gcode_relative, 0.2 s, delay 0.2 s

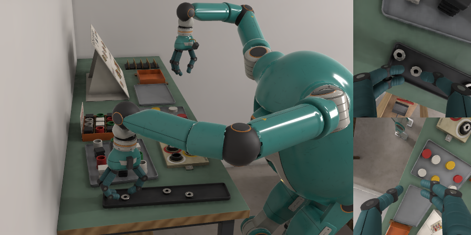R 325 -424 173, 1 1 -100, 89 46 2, 35, tips 0 -27 146, 12 25 146, -12 25 146. L 623 195 18, 8 3 -100, -95 -31 -9, 29, tips 0 24 130, 12 -22 131, -12 -22 131. Base. Camera 665 1119 651, -18 -90 -40, -98 19 2

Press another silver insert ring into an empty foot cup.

T1 G91 G1 X0.0 Y0.0 Z0.0 A0.0 B0.0 C0.0 S34.9
T2 G91 G1 X-0.5 Y0.2 Z0.3 A0.0 B0.0 C0.0 S27.8
